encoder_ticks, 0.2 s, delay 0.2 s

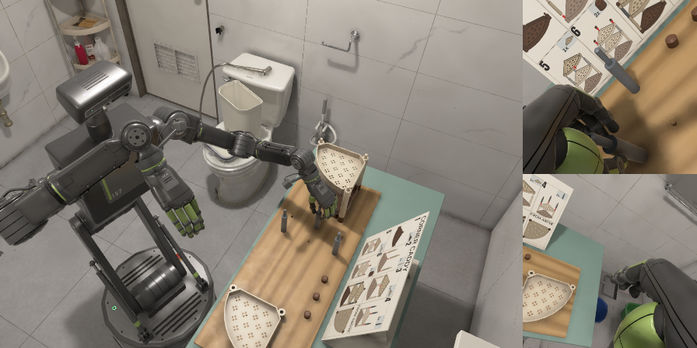R joints 133 20 -85 93 -84 97 -107, 426 -21 492, 0 0 -100, 100 0 0, 96, tips 15 -12 123, 21 106 124, 4 106 125, -13 107 122, -28 104 102. L joints 18 45 6 93 45 -77 0, 505 460 94, 0 0 -100, -100 -4 0, 24, tips 15 -28 124, 21 -68 125, 4 -65 125, -12 -65 122, -28 -69 110. Torso joints 430. Base. Camera 992 -341 1338, -46 48 -75, 72 70 0
3563,2280,1083,3108,1095,3151,836,96,15,-12,123,21,106,124,4,106,125,-13,107,122,-28,104,102,2249,2562,2119,3109,2557,1167,2046,24,15,-28,124,21,-68,125,4,-65,125,-12,-65,122,-28,-69,110,430,0,0,2048

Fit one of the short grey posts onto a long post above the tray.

3563,2280,1082,3108,1095,3151,836,96,15,-12,123,21,106,124,4,106,125,-13,107,122,-28,104,102,2243,2558,2119,3106,2554,1177,2043,12,15,-34,125,21,-62,125,4,-59,125,-12,-55,122,-28,-60,110,430,0,0,2048
